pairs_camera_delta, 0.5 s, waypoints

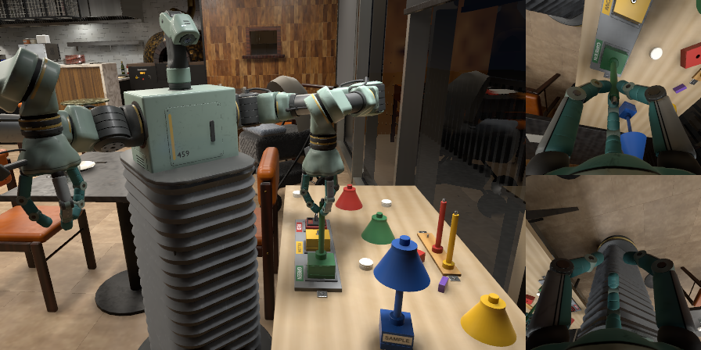R -353 75 656, 3 95 32, -67 -22 71, 33, tips 0 -25 147, 21 13 147, -21 12 147. L 141 78 889, 3 95 32, 72 -25 64, 8, tips 0 14 146, 10 -5 147, -10 -5 146. Base. Camera 559, -3 -95 -32

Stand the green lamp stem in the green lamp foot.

R: position x=+0 y=+0 z=+0 rotation rx=+0.1 ry=-0.1 rz=+0.4 grip=+1 thumb thumb_x=+0 thumb_y=-1 thumb_z=+0 index index_x=+0 index_y=+0 index_z=+0 middle middle_x=+0 middle_y=+0 middle_z=+0 | L: position x=+2 y=+0 z=+0 rotation rx=+1.0 ry=+27.4 rz=+9.3 grip=-8 thumb thumb_x=+0 thumb_y=-12 thumb_z=-6 index index_x=-16 index_y=+9 index_z=-10 middle middle_x=+15 middle_y=+9 middle_z=-9 | base forward=-1 left=+0 turn_left=+0.0
